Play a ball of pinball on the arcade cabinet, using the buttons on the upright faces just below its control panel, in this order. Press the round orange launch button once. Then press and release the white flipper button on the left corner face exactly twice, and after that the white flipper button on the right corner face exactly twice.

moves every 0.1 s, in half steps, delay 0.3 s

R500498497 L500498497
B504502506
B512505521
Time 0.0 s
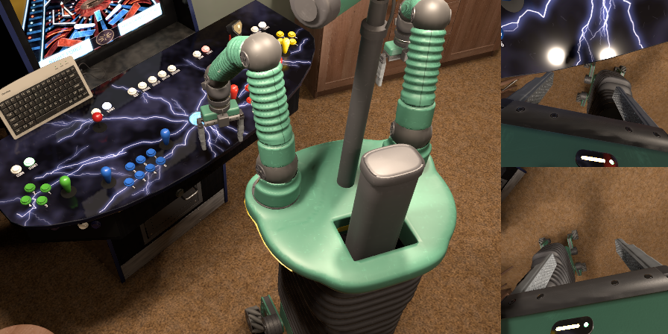C547 R619789619500600500595500532110e610684550 L473803556500600500595500532110e503681507

B522510539
B529514549
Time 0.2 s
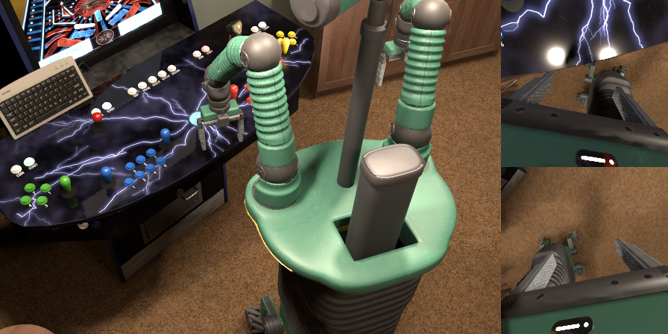C547 R618789619500600500595500532110e609684551 L473802555500600500595500532110e503681507

B529514549
B523511540
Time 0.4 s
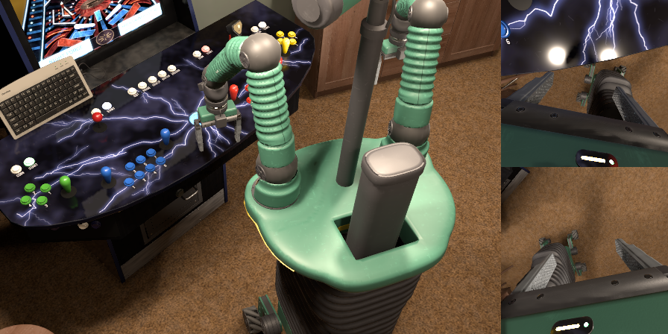C547 R609789625499600500593501537110e603684557 L467802553499600500593501537110e499681507

B512505522
hold
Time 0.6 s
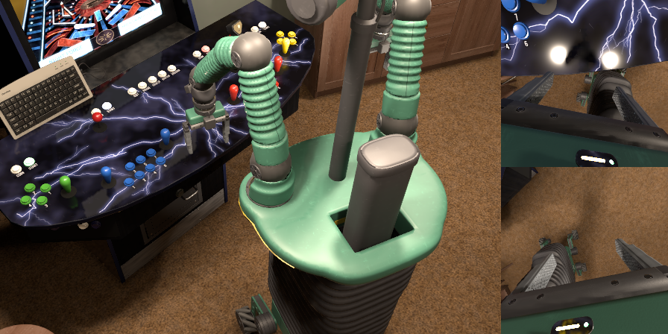C547 R592790634500600500590500544110e593684564 L456803552500600500590500544110e493681507

R520494490
hold
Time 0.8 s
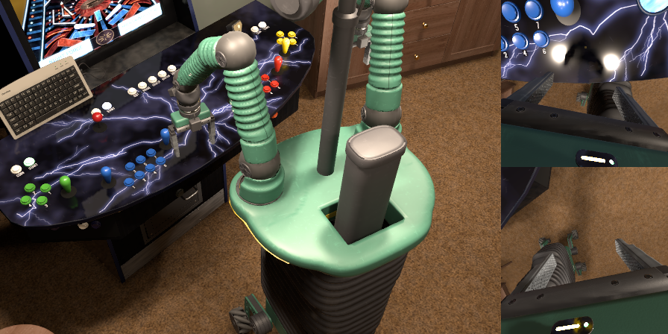C547 R582790638501600499588499548110e587684568 L449804551501600499588499548110e490681507

hold
hold
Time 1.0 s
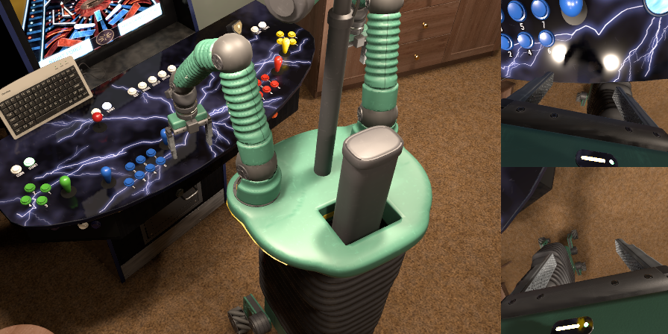C547 R584789636501600500588499548110e588684568 L451803549500600500588500548110e490681506

hold
hold
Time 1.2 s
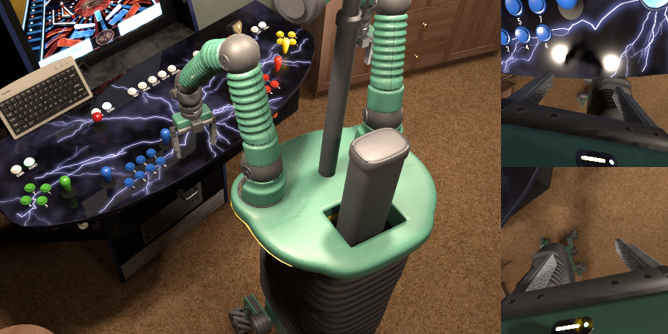C547 R586789637500600500588500548110e588684568 L453802549500600500588500548110e491681507

hold
hold
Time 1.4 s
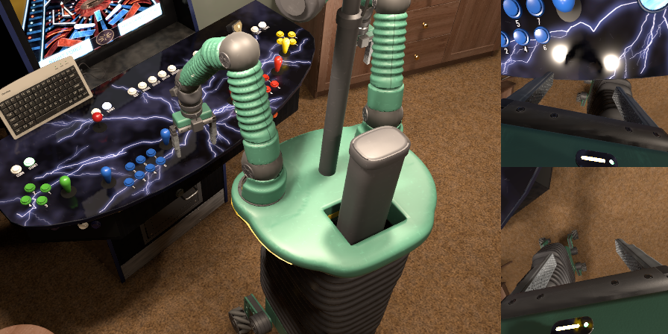C547 R585789638500600500588500548110e588684568 L452803550500600500588500548110e490681507

hold
R485516502507498500460 L480496491507500500460
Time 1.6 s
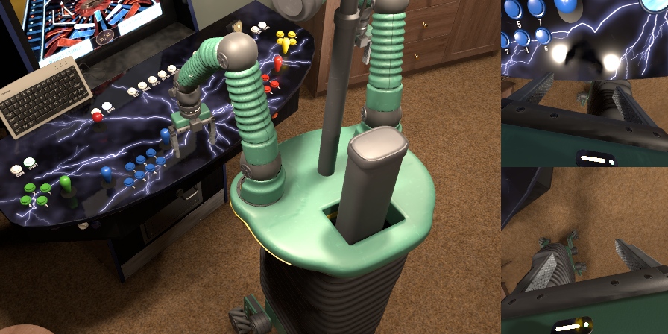C547 R584789637500600500588500548110e588684568 L452803550500600500588500548110e490681507

R465536505517496501460 L459494478517500497460
R445556503527494502460 L439492462526500496460
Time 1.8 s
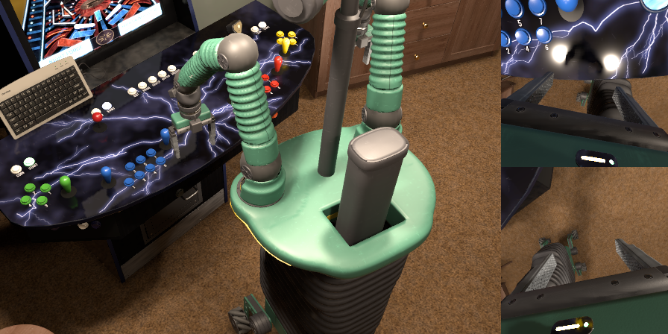C547 R585789637500600500588500548110e588684568 L452803549500600500588500548110e490681507

R433568501534492505460 L427492451529500498460
R427576500536488509460 L422496442532500502460
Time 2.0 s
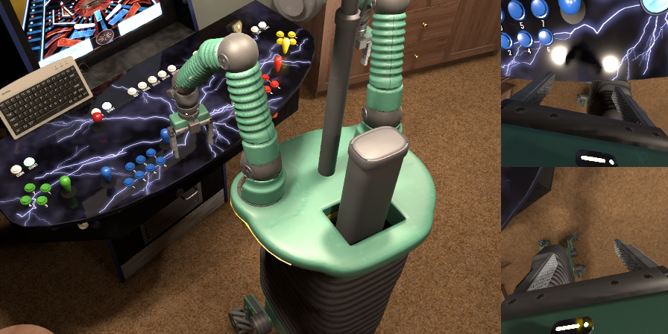C547 R581793638500600505587498549092e587684567 L448802548501600505588497548092e490681505

R428578502535486511460 L426498440533500503460
R431576502534484514460 L429502438533500508460
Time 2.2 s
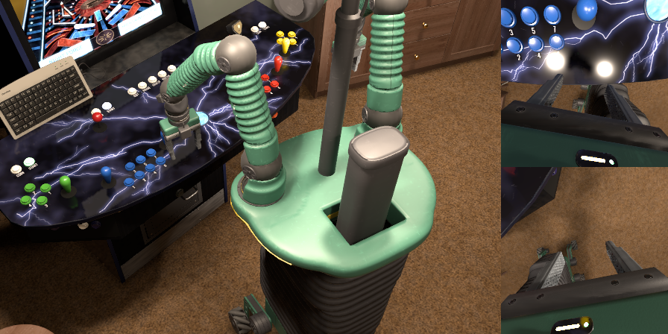C547 R575801638498599516586493551063e586684567 L441802543502599516588491547063e488681502

R436572499531482516466 L431504434532500511466
R443566495529480520500 L435508429531500512500
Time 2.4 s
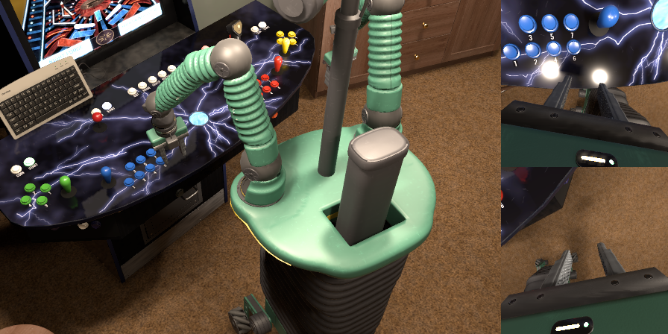C547 R567809638494596528584490554034e583685569 L433802537501596527588486546034e485681500

R446560493526480524500 L438510426530500514500
R452550490523480526500 L440514424531500516500
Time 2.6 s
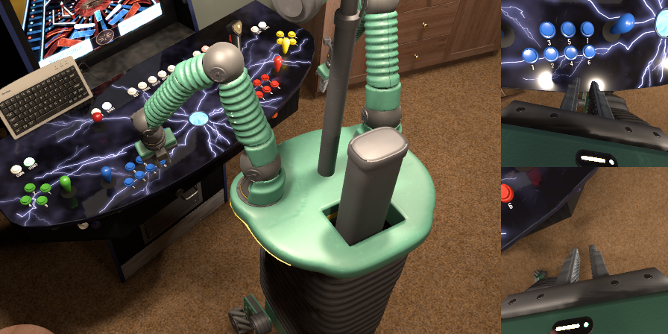C547 R560817639487592538581488558006e582687575 L425803531498592539588483544005e480682497

R456544489521480527500 L441518423530500519500
R461538486519480528500 L441522423530500519500
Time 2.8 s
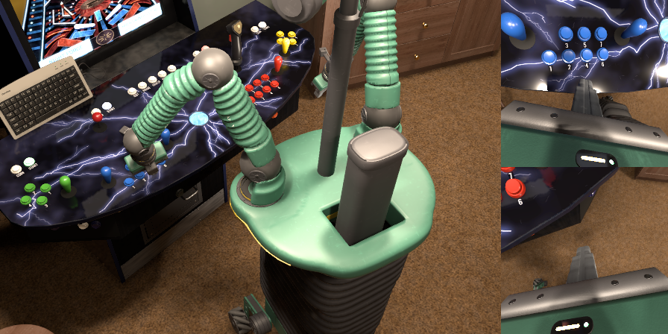C547 R555824638477587545577488563000e585692583 L418804523494587548589482543000e473685494

R465532484521480530500 L444526424531498521500
R469524484519480531500 L446530427530498522500
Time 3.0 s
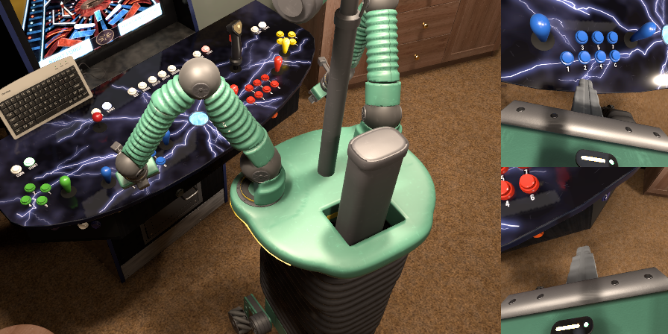C547 R550829637467581549573490567000e589698591 L412806515489581558590483541000e465689488

R475518482517480532500 L448532431528498523500
R480514482517480532500 L450536434528496523500
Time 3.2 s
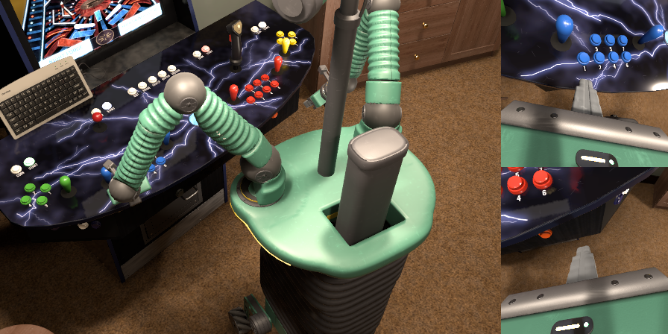C547 R546833636455573551569492572000e593706599 L406809507484573567591484539000e457695480

R482510483517482532500 L451540439528496523500
R486506481517482532500 L450546446528496523500
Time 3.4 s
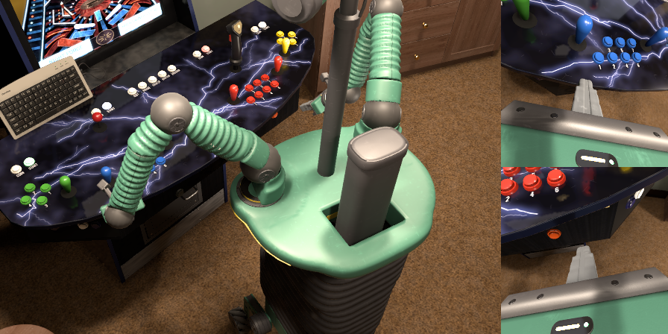C547 R543835634444565552565495576000e599715605 L400813500479564574592487538000e451703471

R487502480516482530500 L449550451526494524500
R489498478516484530500 L452554459526492524500
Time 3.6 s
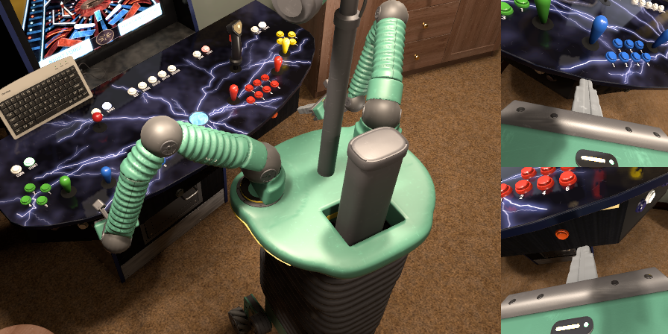C547 R540836632434555552560497580000e605724609 L394817493473554579592490538000e446713462

R492496479513486529500 L454554467523494521500
R497496483512488523500 L463544478518494517500
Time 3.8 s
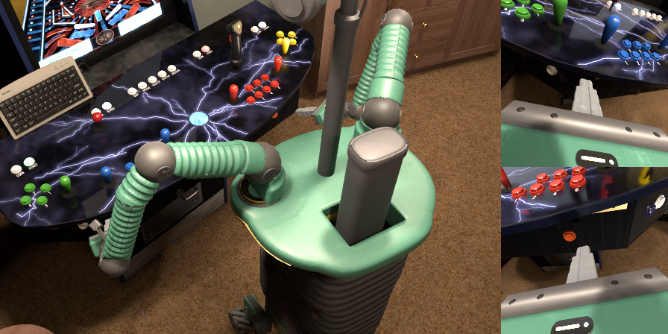C547 R539837630426545550555498583000e611732611 L389823488468544584592494539000e443726454

R500496488508490516500 L474532488513494513500
R500496493504494510500 L487516498
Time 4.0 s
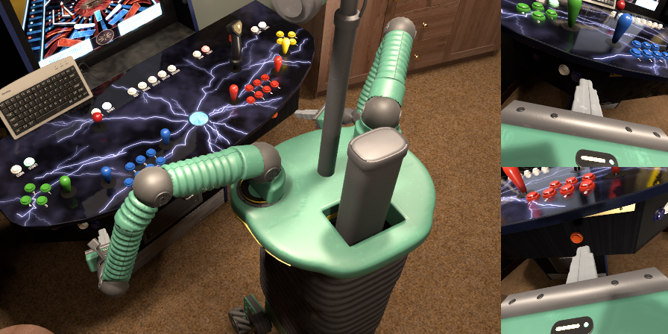C547 R537836628419534548551500586000e614740612 L384829484463533587592497540000e442739448

hold
L501496502500500500500
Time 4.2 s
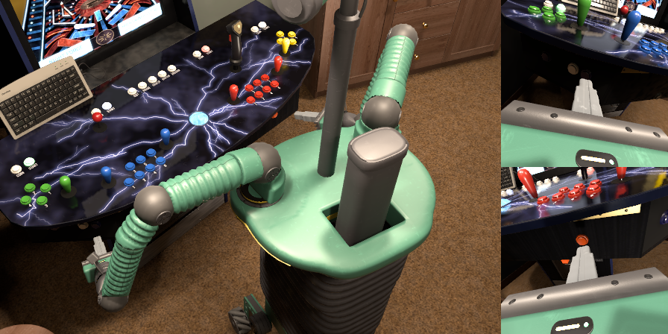C547 R537836626416527546548500588000e616744612 L380833482460527588591500542000e442747446

hold
hold
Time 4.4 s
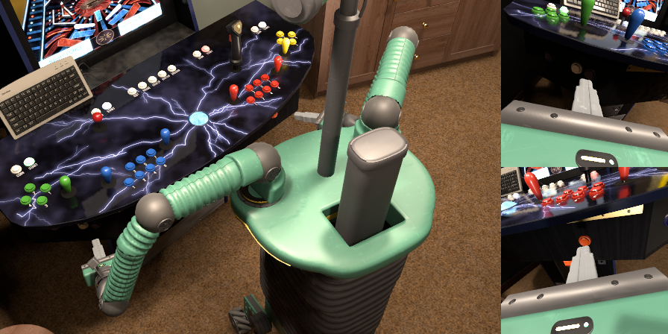C547 R537836626415526545547500588000e617745612 L380834482459526587591500542000e442749445

L502496499
hold
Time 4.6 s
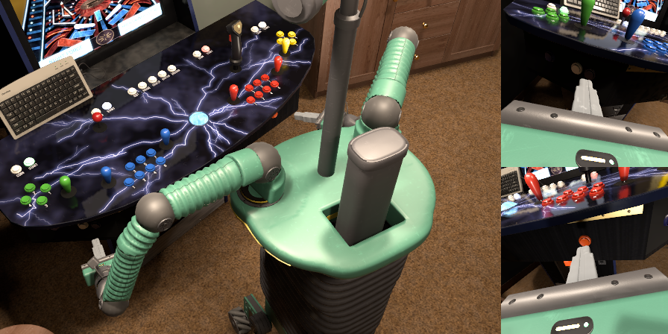C547 R537836626415526545547500588000e617745612 L380834482459526588591500542000e442749445

hold
R504496500 L503494498
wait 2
L503494501
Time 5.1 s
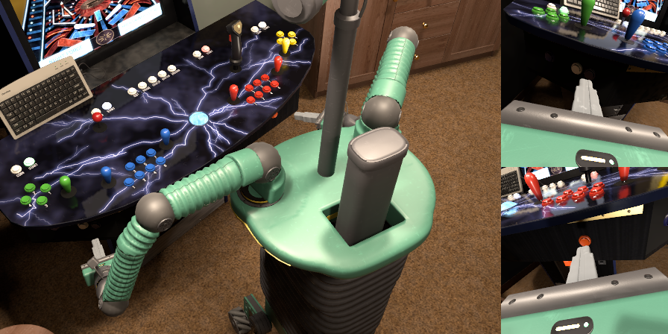C547 R537836626415526545547500588000e617745612 L380833482459526588591500542000e442749445

hold
hold
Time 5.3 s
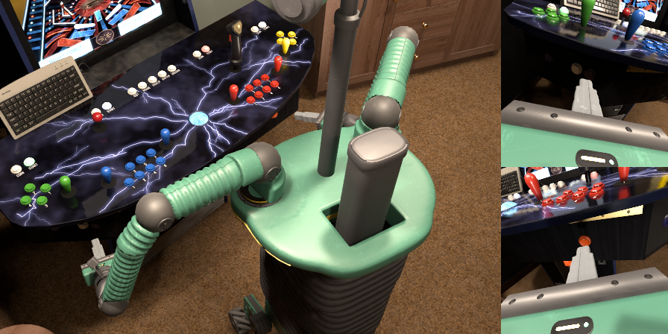C547 R537836626415526545547500588000e617745612 L380833482459526588591500542000e442749445

R473518505 L491502508
R442536512 L475510517
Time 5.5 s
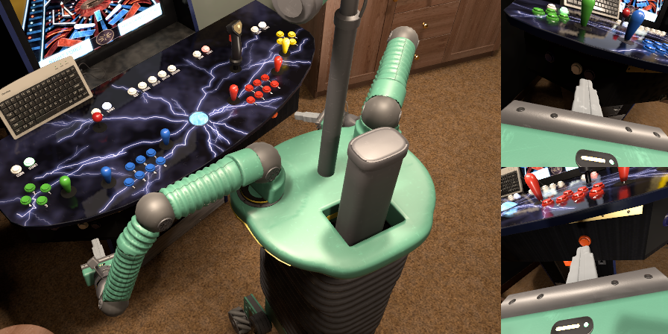C547 R537836626415526545547500588000e617745612 L380833482459526588591500542000e442749445

R429542518 L458518528500502500500
R435534521 L449522536500504500500
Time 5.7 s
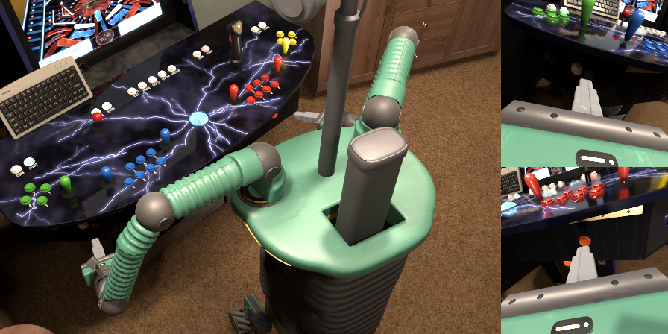C547 R535837626415526545547500588000e616747613 L379833483459526588591500542000e441749446

R453518522 L449522539
R470504523 L453520538500502500500
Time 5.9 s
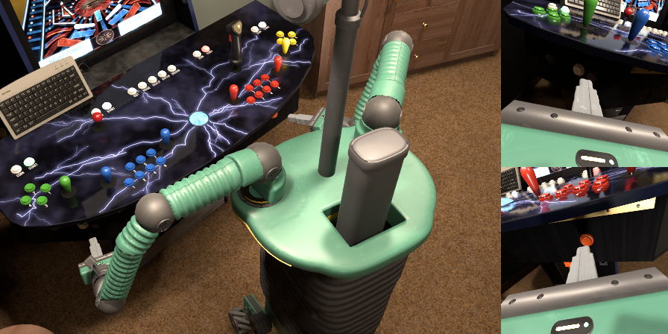C547 R528842628414525545547500588000e611752615 L375835485460526588591500542000e440753448

R480498521 L465512531
R484496519 L480506524
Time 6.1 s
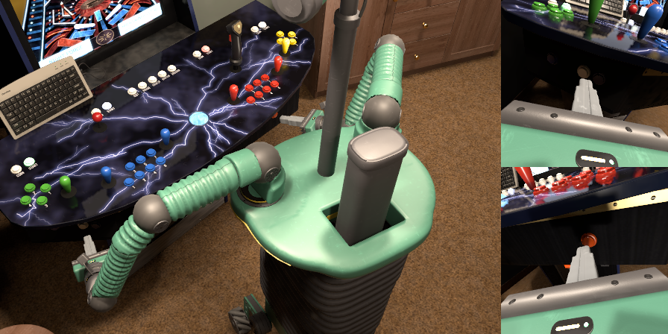C547 R522844631414526545547500588000e607755616 L369838490461526589592500540000e438758451

R491496512 L494500513
R495496508
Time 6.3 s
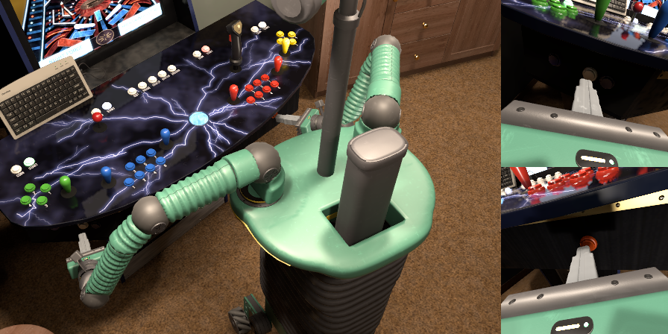C547 R519845633415526545547500588000e605755616 L365840493462526589592500539000e436762453

L500496500
hold
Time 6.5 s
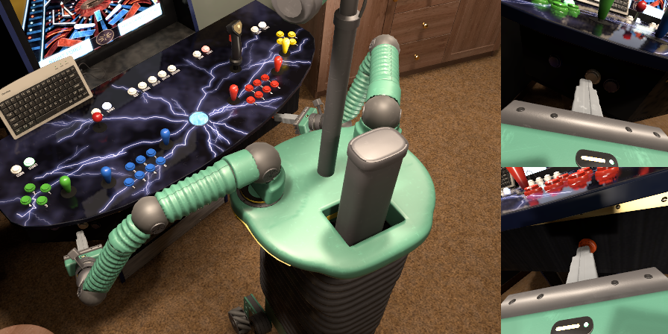C547 R518845634415526545547500588000e605755616 L364841495462526589592500539000e436763454

hold
hold
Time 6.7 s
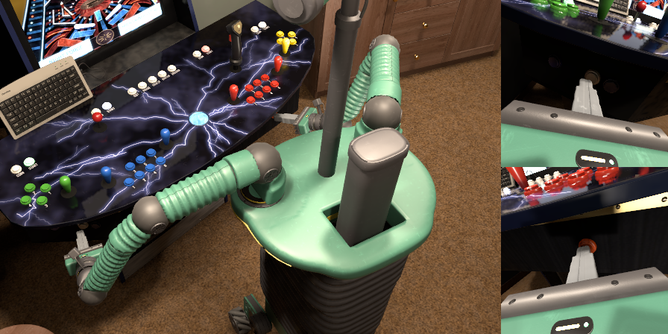C547 R518845634415526545547501588000e604755616 L364840495462526589592500540000e436763454

hold
L501500502
